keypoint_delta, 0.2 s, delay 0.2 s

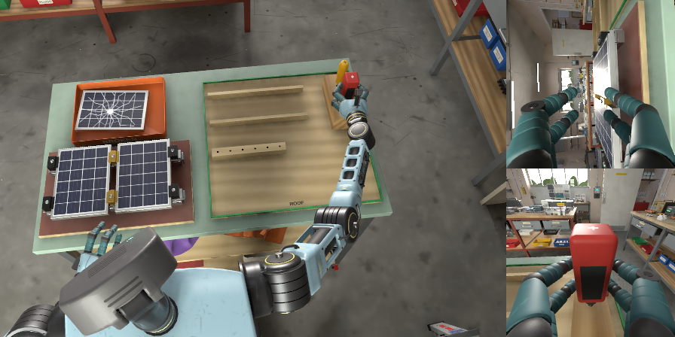R 313 1095 835, -3 26 96, 100 -2 4, 34, tips 19 -24 129, 19 27 131, -19 26 131, -19 -24 130. L -393 1123 362, 26 14 96, -3 99 -14, 36, tips 19 26 131, 19 -26 131, -19 -26 131, -19 27 131. Base. Camera 2145, 1 89 45, 100 -1 0

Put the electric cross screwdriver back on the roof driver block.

R500501500495499500504499500t500498500i500502500m500502500r500498500 L500500500499519497500481503t500510500i500490500m500490500r500509500 B500500500
